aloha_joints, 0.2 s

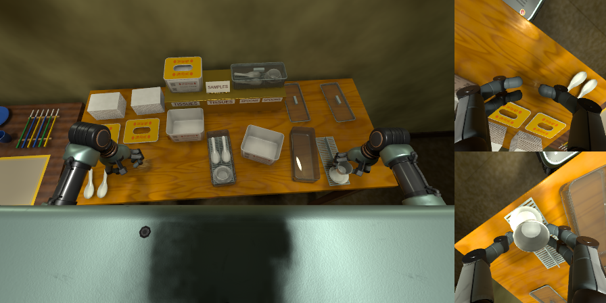R joints -7 40 89 39 -83 -64, 378 -473 98, -1 -2 -100, 45 89 -2, 49, tips 0 -33 146, 12 33 146, -12 33 147. L joints -11 31 111 30 -97 -46, 364 359 148, 0 1 -100, -55 84 0, 23, tips 0 21 130, 12 -19 131, -12 -19 131. Torso joints 945. Base. Head 0 65. Camera 112 -2 834, 42 0 -91, 0 -100 0
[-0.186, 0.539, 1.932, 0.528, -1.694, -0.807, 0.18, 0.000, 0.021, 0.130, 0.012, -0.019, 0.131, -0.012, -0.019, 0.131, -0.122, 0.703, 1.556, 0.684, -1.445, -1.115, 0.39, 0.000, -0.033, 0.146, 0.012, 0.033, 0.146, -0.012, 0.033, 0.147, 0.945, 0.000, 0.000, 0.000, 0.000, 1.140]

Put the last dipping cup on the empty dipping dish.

[-0.184, 0.538, 1.930, 0.527, -1.695, -0.809, 0.18, 0.000, 0.022, 0.130, 0.012, -0.019, 0.131, -0.012, -0.019, 0.131, -0.115, 0.680, 1.469, 0.670, -1.385, -1.196, 0.27, 0.000, -0.031, 0.146, 0.012, 0.031, 0.146, -0.012, 0.031, 0.147, 0.945, 0.000, 0.000, 0.000, 0.000, 1.140]
